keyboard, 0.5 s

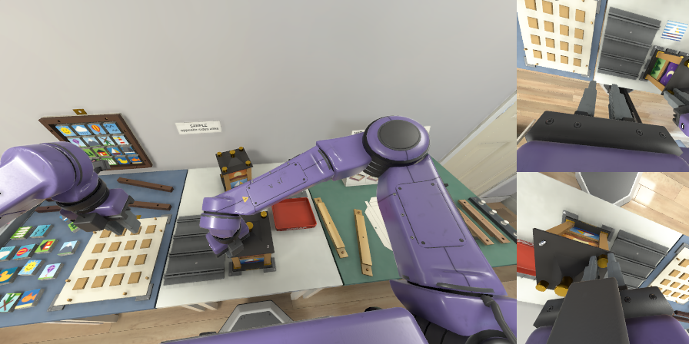R -74 523 174, 0 100 0, -81 0 -59, 20. L -322 404 185, 0 100 0, 99 0 12, 26. Base. Camera 706, 0 74 67, 100 0 0

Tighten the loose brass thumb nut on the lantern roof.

R> e23 x20
